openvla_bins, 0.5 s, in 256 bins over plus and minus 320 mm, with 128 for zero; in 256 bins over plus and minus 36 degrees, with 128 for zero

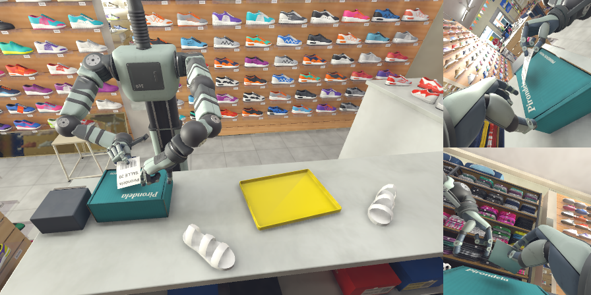R -298 49 671, 58 68 -44, -22 -39 -89, 0, tips 13 35 103, 14 46 104, 5 37 57, -8 35 50. L -194 103 627, -15 81 56, 95 -3 30, 40, tips 12 -3 104, 12 -75 106, 6 -36 62, -8 -34 55. Base. Camera 586, -1 -81 -59

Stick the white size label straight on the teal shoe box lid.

129 135 130 111 120 164 0 128 128 128 128 128 128 128 128 128 128 128 128 105 128 126 128 128 128 127 128 128 128 128 128 128 128 128 128 128 128 128 128 128 128
